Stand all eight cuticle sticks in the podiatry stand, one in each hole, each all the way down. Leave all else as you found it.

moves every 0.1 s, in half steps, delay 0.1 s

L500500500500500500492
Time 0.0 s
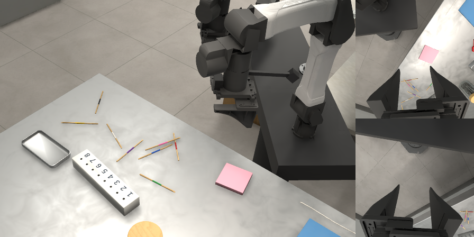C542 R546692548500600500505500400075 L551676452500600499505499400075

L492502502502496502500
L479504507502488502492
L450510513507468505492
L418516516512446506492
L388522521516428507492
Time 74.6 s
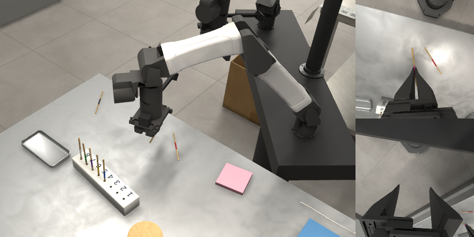C542 R546692548500600500505500400075 L493707469500600500598500481003

L475520497500402502500
L480526494500420500500
L486530491500440500500
L492530494500464500500
L497530497
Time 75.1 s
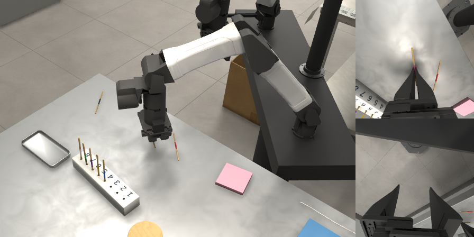C542 R546692548500600500505500400075 L489714469500600500594500534003

L500524498500492498500
L501518496
L501514496
hold
L502512498
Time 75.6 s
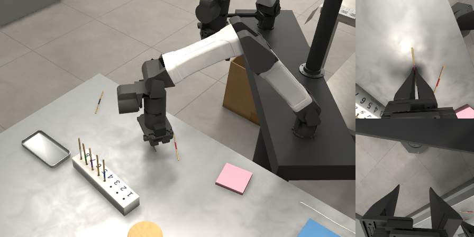C542 R546692548500600500505500400075 L489716469500600500593500537003

L502510498500500500519
hold
hold
L508508500501500496500
L508506500
L506496501502500498500
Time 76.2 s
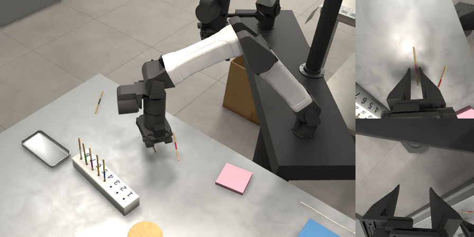C542 R546692548500600500505500400075 L488716468499600500593501537022

L504482499502500500500
L503470497509502504500
L503462493520502508500
L504462483538502516500
L506470474554500523500
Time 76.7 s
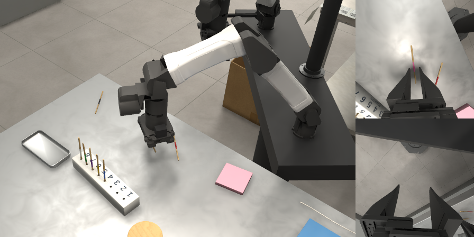C542 R546692548500600500505500400075 L490712467497599511593499537022

L513482468563500525500
L516488470563500523500
L509490475550500520500
L504494483534500515500
L503498487518500508500
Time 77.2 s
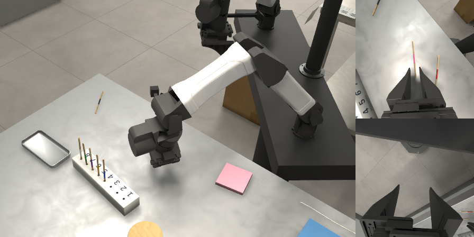C542 R546692548500600500505500400075 L492709462482586548593499536022

hold
L500500498504500501500
hold
hold
hold
L500508500
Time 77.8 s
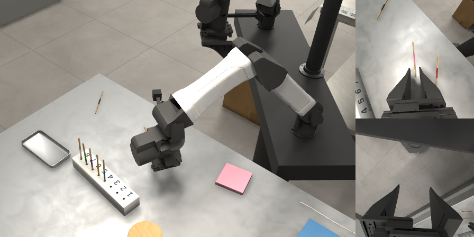C542 R546692548500600500505500400075 L492709461480584551593500536022

L500514502502498498500
L499522504
L502532502
L502534502
L503530503
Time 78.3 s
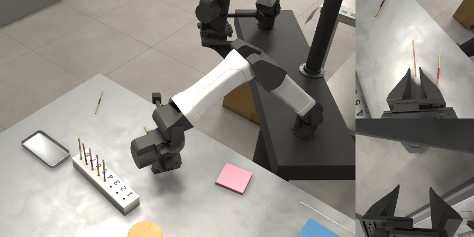C542 R546692548500600500505500400075 L492713461480584551593499537022

L500524502
L498520502
L500518500
L500518502
hold
L502518502502498498478
hold
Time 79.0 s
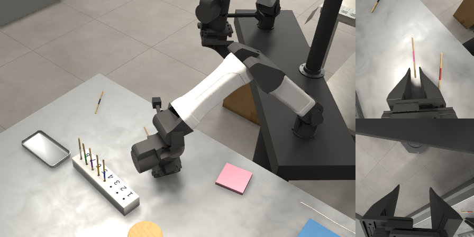C542 R546692548500600500505500400075 L492715461480583551593499538014

L501520504
hold
L503520503
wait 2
L500506502498502498506
L498492500
